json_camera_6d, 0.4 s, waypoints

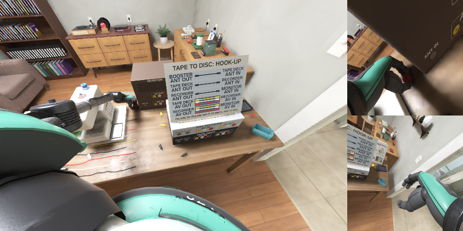R 476 10 110, 7 53 85, 33 -81 48, 44, tips 16 17 125, 24 76 125, 6 76 125, -10 40 66, -21 39 59. L -299 -66 871, 3 63 77, -15 77 -62, 21, tips 15 -27 124, 24 -62 125, 6 -63 125, -10 -40 62, -21 -40 55. Base. Head 20 48. Camera 644, -2 -64 -77
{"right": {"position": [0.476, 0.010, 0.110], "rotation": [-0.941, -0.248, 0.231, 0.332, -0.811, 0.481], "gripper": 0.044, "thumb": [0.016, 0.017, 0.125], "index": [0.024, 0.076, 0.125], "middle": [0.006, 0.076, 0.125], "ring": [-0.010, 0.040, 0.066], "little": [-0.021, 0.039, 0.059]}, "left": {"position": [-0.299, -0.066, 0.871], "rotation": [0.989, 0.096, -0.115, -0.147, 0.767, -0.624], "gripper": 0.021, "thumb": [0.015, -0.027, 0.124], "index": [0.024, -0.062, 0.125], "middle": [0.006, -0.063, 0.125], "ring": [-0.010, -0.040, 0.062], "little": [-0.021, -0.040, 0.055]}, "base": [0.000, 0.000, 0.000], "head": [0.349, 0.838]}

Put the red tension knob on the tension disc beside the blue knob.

{"right": {"position": [0.476, 0.010, 0.111], "rotation": [-0.941, -0.248, 0.231, 0.332, -0.811, 0.481], "gripper": 0.044, "thumb": [0.016, 0.017, 0.125], "index": [0.024, 0.076, 0.125], "middle": [0.006, 0.076, 0.125], "ring": [-0.010, 0.041, 0.065], "little": [-0.021, 0.039, 0.059]}, "left": {"position": [-0.301, -0.068, 0.865], "rotation": [0.989, 0.096, -0.116, -0.147, 0.767, -0.624], "gripper": 0.007, "thumb": [0.016, -0.040, 0.121], "index": [0.023, -0.056, 0.124], "middle": [0.006, -0.056, 0.122], "ring": [-0.010, -0.041, 0.058], "little": [-0.021, -0.041, 0.053]}, "base": [0.000, 0.000, 0.000], "head": [0.349, 0.838]}
